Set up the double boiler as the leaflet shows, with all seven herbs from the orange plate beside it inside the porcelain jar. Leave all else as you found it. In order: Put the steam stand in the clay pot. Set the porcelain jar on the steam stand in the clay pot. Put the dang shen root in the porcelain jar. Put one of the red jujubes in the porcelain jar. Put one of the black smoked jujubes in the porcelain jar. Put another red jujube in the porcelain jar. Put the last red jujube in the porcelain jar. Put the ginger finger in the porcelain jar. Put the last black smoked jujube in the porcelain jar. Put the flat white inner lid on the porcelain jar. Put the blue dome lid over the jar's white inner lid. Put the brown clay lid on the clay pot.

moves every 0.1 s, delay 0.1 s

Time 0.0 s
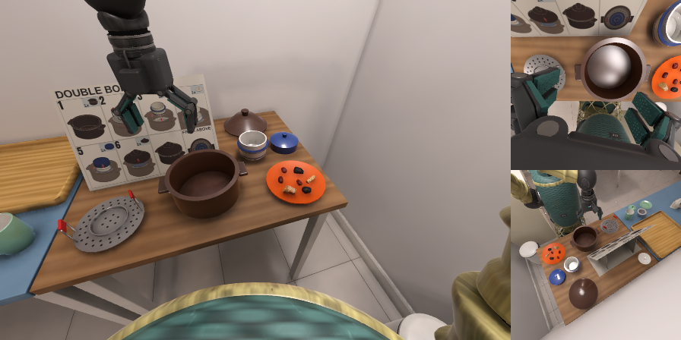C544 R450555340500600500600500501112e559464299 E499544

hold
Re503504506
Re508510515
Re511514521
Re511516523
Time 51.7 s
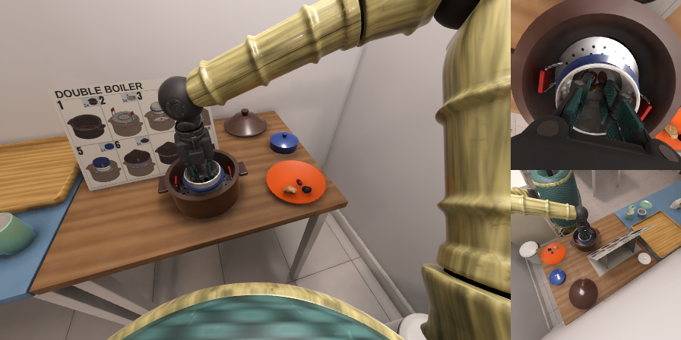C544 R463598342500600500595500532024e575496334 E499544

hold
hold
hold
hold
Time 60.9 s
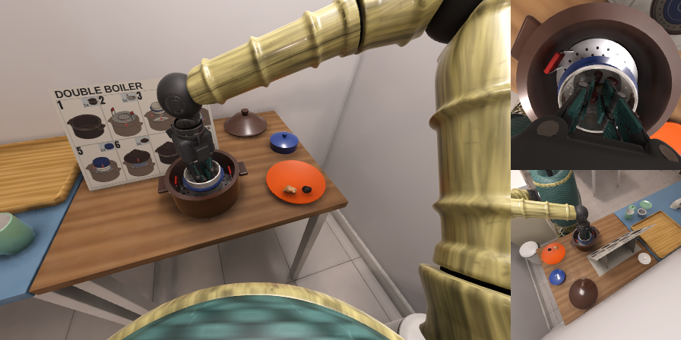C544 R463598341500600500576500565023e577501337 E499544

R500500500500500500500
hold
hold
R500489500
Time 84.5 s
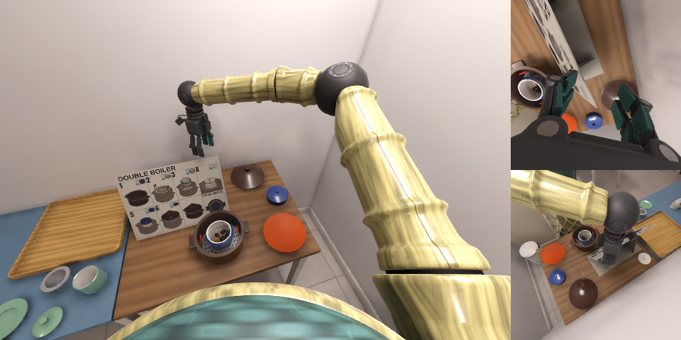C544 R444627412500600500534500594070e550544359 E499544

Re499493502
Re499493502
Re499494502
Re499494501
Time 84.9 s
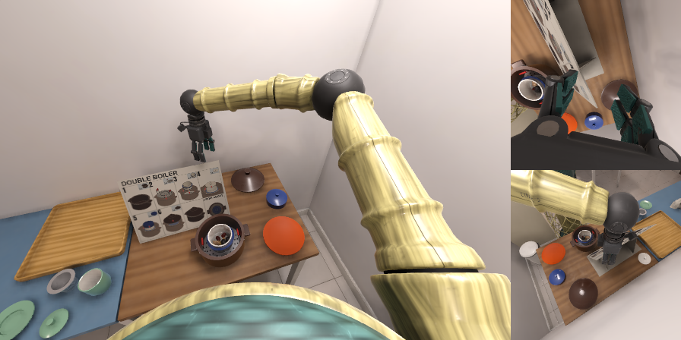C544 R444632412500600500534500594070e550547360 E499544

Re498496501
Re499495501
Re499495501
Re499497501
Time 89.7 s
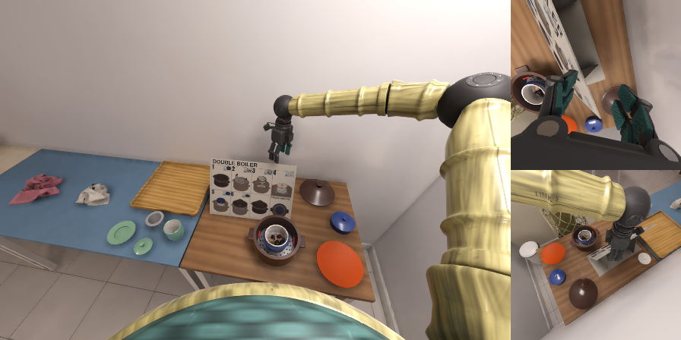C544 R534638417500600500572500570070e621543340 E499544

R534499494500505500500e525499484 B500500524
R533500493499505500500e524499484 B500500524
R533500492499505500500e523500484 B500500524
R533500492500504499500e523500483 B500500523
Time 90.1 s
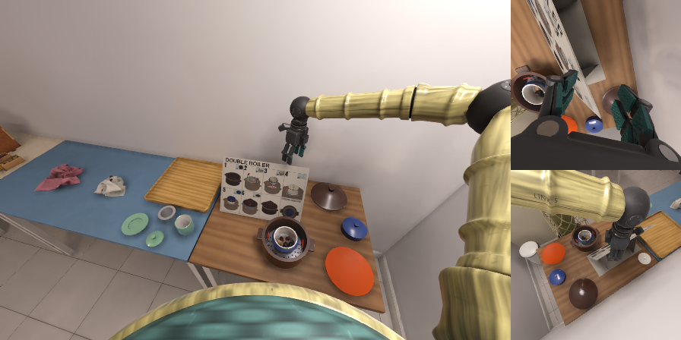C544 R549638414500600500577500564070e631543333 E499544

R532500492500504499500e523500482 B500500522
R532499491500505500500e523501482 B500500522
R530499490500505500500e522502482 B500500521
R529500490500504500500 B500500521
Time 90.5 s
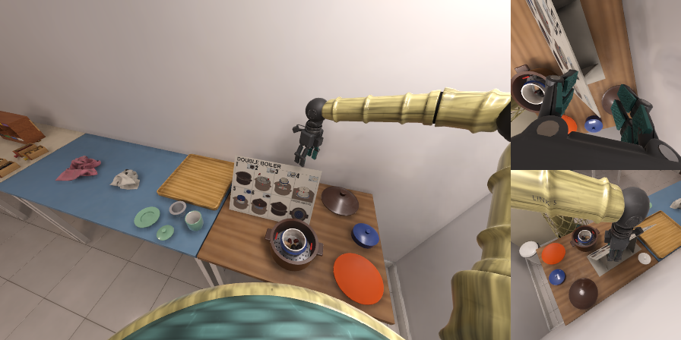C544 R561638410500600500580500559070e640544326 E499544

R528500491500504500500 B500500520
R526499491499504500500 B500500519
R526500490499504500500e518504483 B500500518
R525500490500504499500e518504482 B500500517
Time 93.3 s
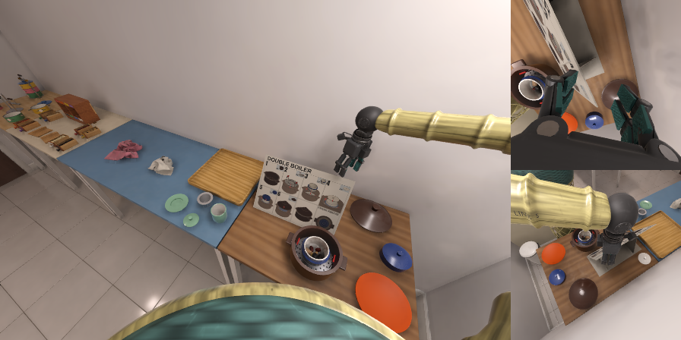C545 R596638396500600500590500544070e663548301 E498544

E435519
E405528
E392532
E399530
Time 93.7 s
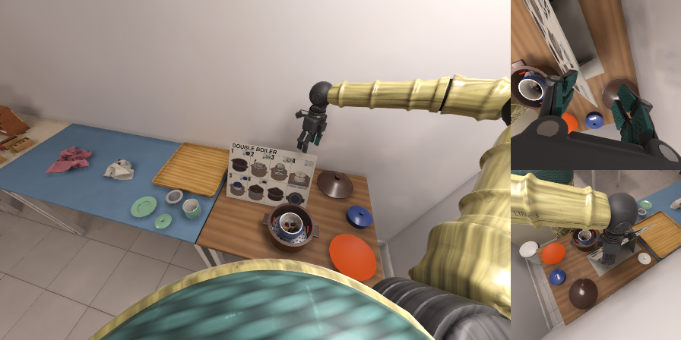C551 R526635421500600500567500574070e624545358 E476551

E425522
hold
hold
hold
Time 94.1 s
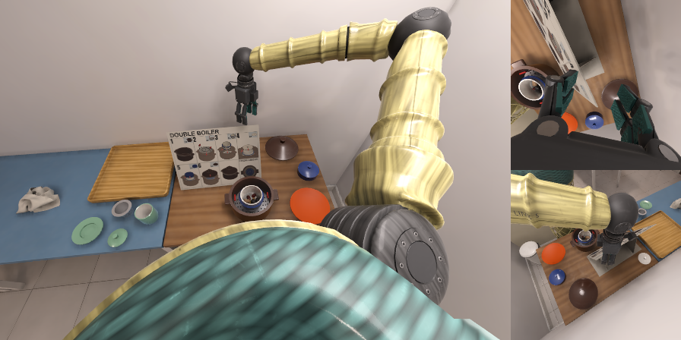C555 R488634423500600500551500586070e597544381 E465554

hold
hold
hold
hold
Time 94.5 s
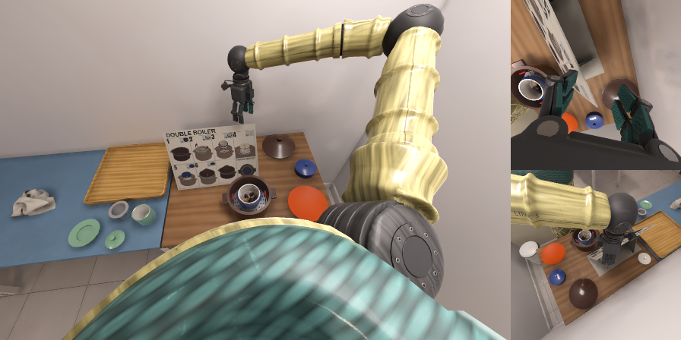C555 R487634423500600500551500586070e596544381 E465554

R493498509500496500486
R484498518500492500500
R472500523500488500500
R462503523500485500500e459500515
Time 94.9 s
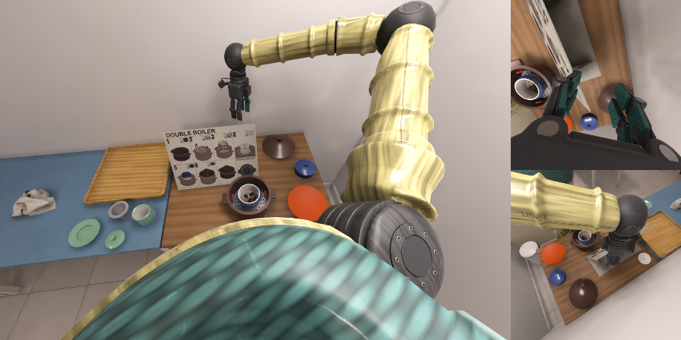C555 R479634431500600499539501592056e588543384 E465554

R456506519501483500500e455503515
R455510513501483500500e453505514
R454513509501483500500e453506512
R453514506501484500500e454507510
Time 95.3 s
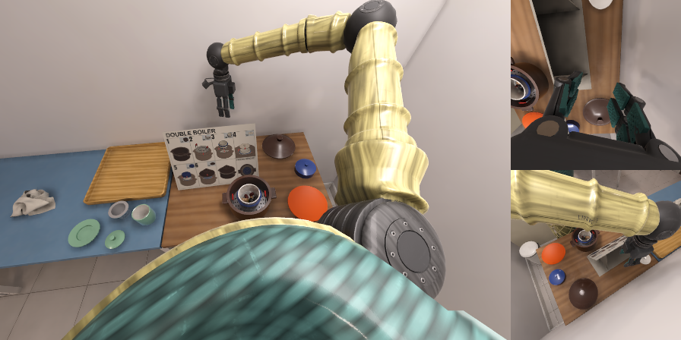C555 R462638437501600499517500598056e568545390 E465554

R453517503501484501500e455510509
R454519501501484501500e457512507
R456521499501485501500e455513506
R456522498500488500500e456516504
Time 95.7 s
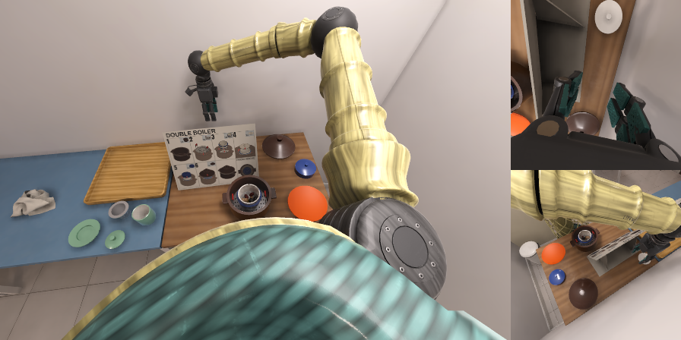C555 R440647438500600500492500600056e548549394 E465554

R457524498
R458527497501498501500
R460529497
R462530497e460521498
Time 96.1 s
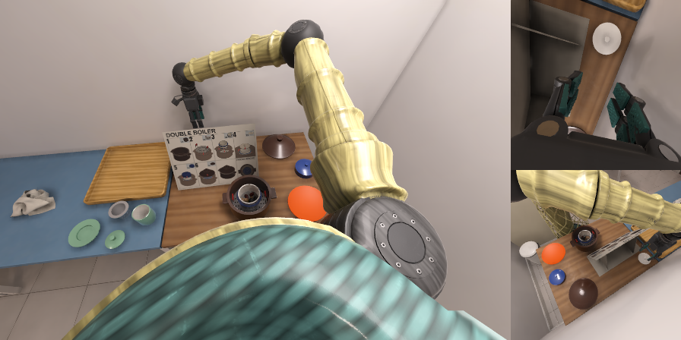C555 R425657437500600500488500599056e530557394 E465554

R465533497e462525497
R468537497e464528496
R472541497e466530495
R477542497e470528494
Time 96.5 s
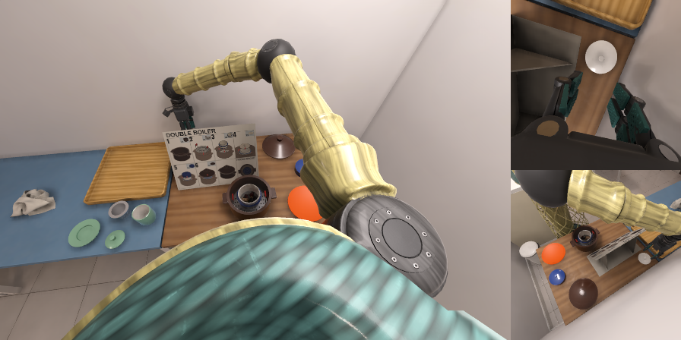C555 R410676436500600499488501599056e514569392 E465554

R485540498
R492536499
R497523500e492517498
R499510499
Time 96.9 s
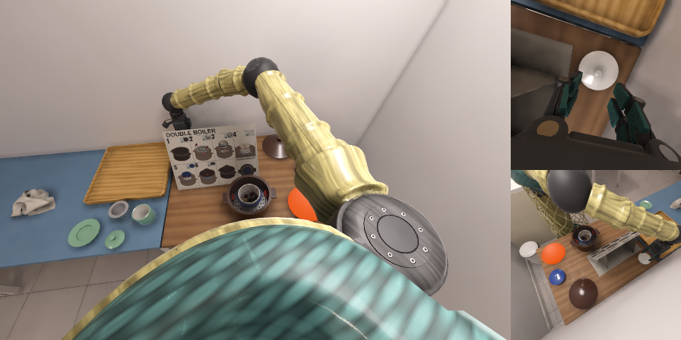C555 R406688435500600500488500599056e506578390 E465554

hold
R500499500
R500500500
hold
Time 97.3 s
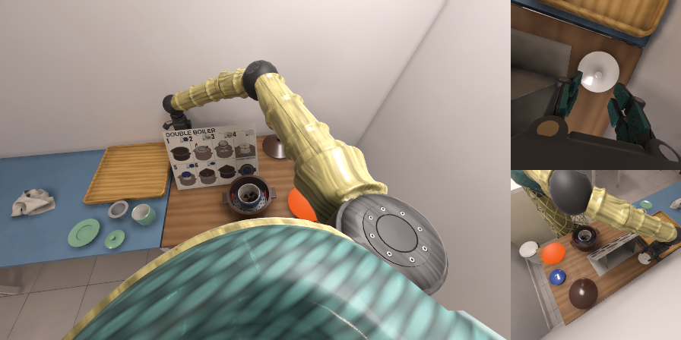C555 R406688436500600500489500599056e506578390 E465554

hold
hold
R496508500500500499480
R492517500
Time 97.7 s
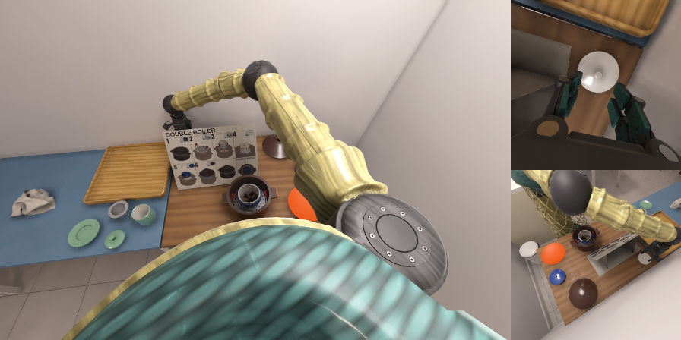C555 R405690436500600500488500599046e504579390 E465554

R491528499
R493532501
R497526500e491521494
R499516500e498513496
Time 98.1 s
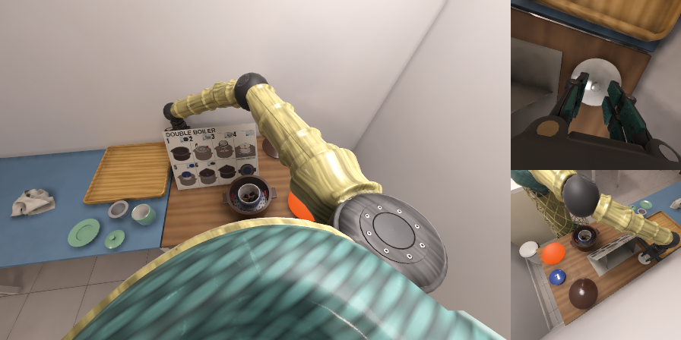C555 R403701436501600500488500599036e499588387 E465554

R500507500e499507499
hold
hold
R500499500500500500473
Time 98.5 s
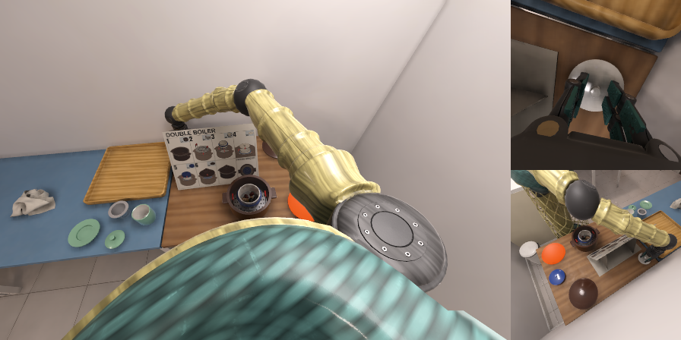C555 R403703436500600500489500599036e498590387 E465554

R500499499
hold
hold
hold
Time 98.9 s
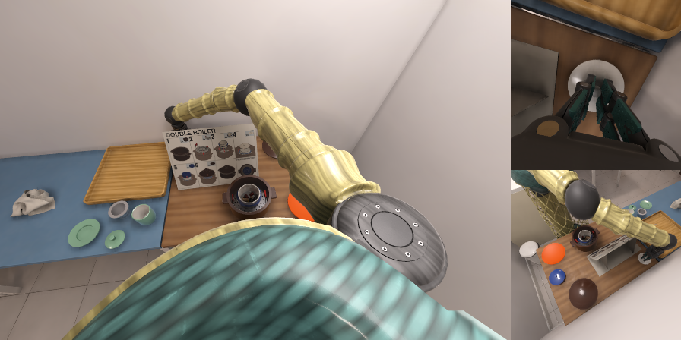C555 R403703436501600500489500599014e498590387 E465554

hold
R500488500500500500495
R501475500
R504460500
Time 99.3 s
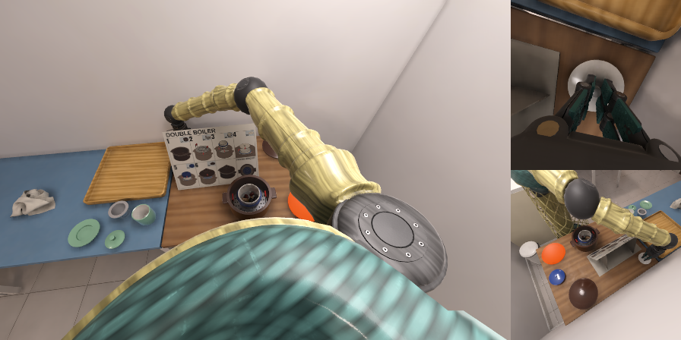C555 R403696436500600500489500599014e500586387 E465554

R509452499500500500500e520468510
R511444500e525465510
R513444500
R514444500
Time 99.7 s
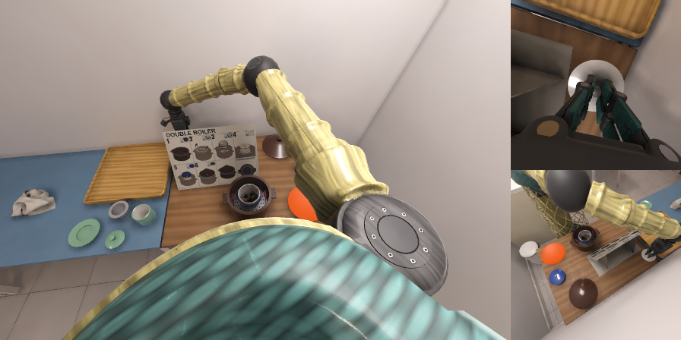C555 R408674436500600501489499599014e509571391 E465554

R516444499e528466505
R518445497
R521446496
R524448494e534468501
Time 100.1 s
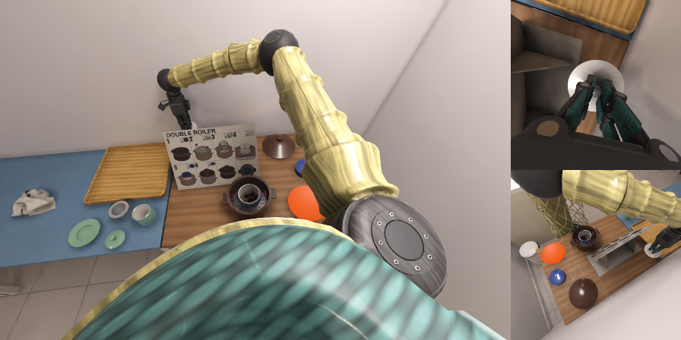C555 R415653435500600501489499599014e521556393 E465554

R527450491499501500500e537472501
R531454486499504500500e540471499
R535458482499508500500e543471497
R539466476499512499500e546476496
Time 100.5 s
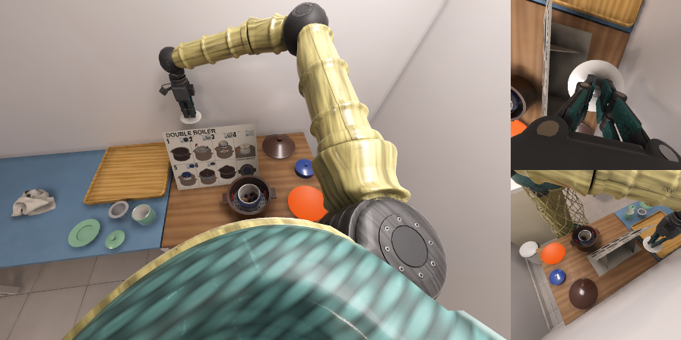C555 R430632428499600501497499600014e539543392 E465554

R541475471499515499500e547481495
R542486466499516499500e547486494
R542494462499516499500e546489493
R540502459499516499500e544492492
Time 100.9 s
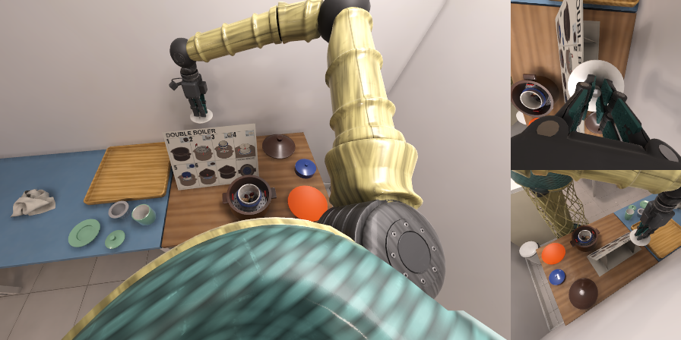C555 R447627413500600501520499598014e559536389 E465554

R538508458499516500500e540496492
R536514457499517500500e536502493
R535518457499517499500e532505494
R532522457499516499500e528507495
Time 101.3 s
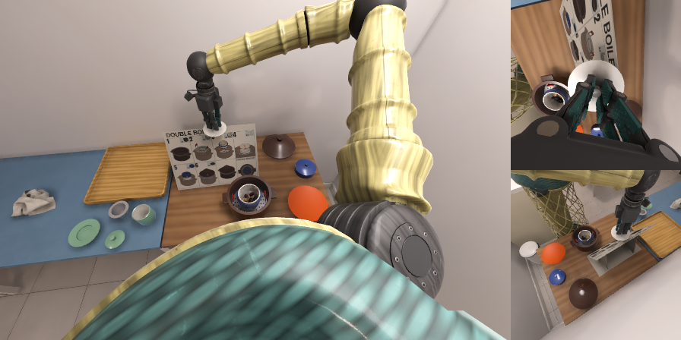C555 R463633396500600501543500590014e575536386 E465554

R530524458499516500500e526509495
R529526458500516500500e524509495
R529528459500516500500e520512496
R527530460499516499500e517514498
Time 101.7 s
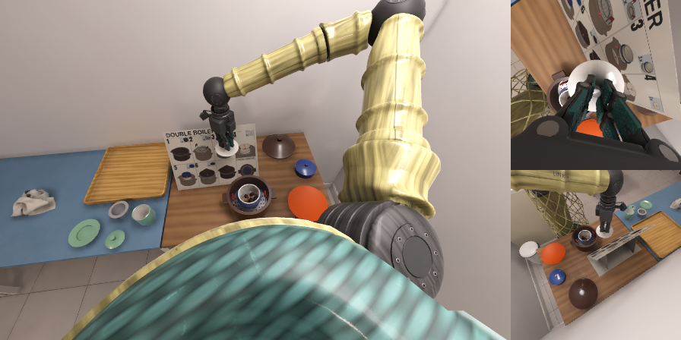C555 R474643380500600501561499579014e586540384 E465554

R526532460499517500500
R525534461499516500500
R524534463500515500500
R522536464500511500500e506520502
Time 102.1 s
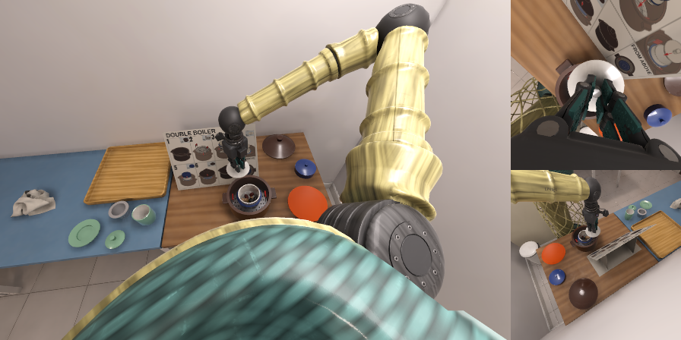C555 R485658364500600501578500562014e591546384 E465554

R521538466e505525502
R519536473499502500500
R515531480
R508520488
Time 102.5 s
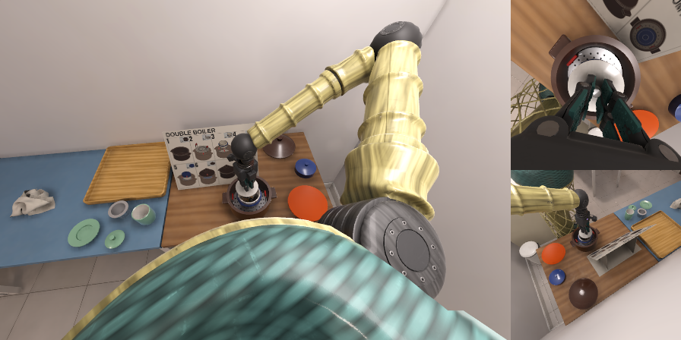C555 R493674351500600500581500558014e592555385 E465554

R502509495
hold
R499500500
R500500500
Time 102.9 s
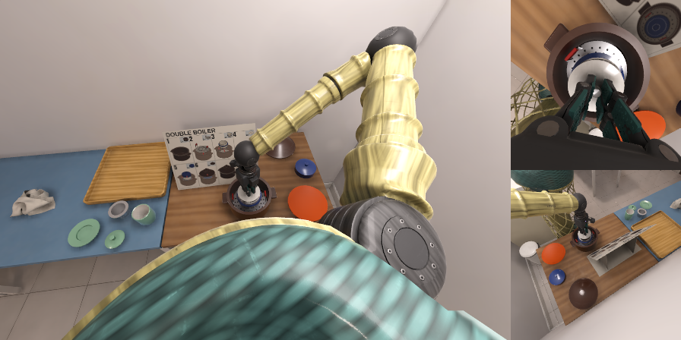C555 R493676351500600500581500558014e591556385 E465554

hold
hold
hold
R501503500
